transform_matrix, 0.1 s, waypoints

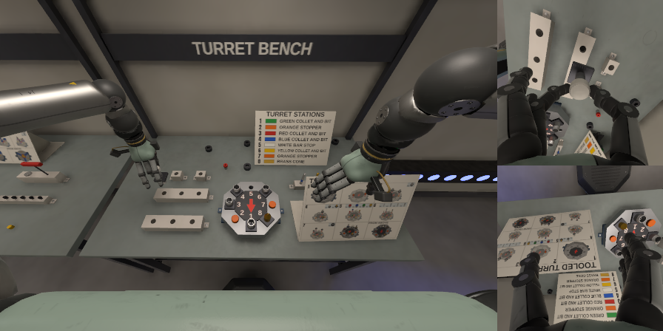R 372 -262 355, 0 0 -100, 0 100 0, 126, tips 0 -75 145, 23 74 147, 0 74 147, -23 74 147. L 550 375 230, 0 1 -100, 97 25 0, 24, tips 0 21 144, 23 -78 145, 0 -21 146, -23 -79 145. Base. Head 0 50. Camera 131 2 752, 64 0 -77, 0 -100 0
right matrix: -1.000 0.001 -0.002 0.372 0.001 1.000 -0.001 -0.262 0.002 -0.001 -1.000 0.355; gripper: 0.126; thumb: 0.000 -0.075 0.145; index: 0.023 0.074 0.147; middle: 0.000 0.074 0.147; ring: -0.023 0.074 0.147
left matrix: -0.247 0.969 0.000 0.550 0.969 0.247 0.006 0.375 0.006 0.002 -1.000 0.230; gripper: 0.024; thumb: 0.000 0.021 0.144; index: 0.023 -0.078 0.145; middle: 0.000 -0.021 0.146; ring: -0.023 -0.079 0.145
base: 0.000 0.000 0.000
head: 0.000 0.873

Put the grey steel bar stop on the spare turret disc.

right matrix: -1.000 0.001 -0.001 0.372 0.001 1.000 0.000 -0.263 0.001 0.000 -1.000 0.354
left matrix: -0.232 0.973 -0.012 0.555 0.973 0.232 0.001 0.299 0.004 -0.011 -1.000 0.246; gripper: 0.010; thumb: 0.000 -0.010 0.127; middle: 0.000 0.025 0.116
base: 0.001 0.001 0.000
head: 0.012 0.855
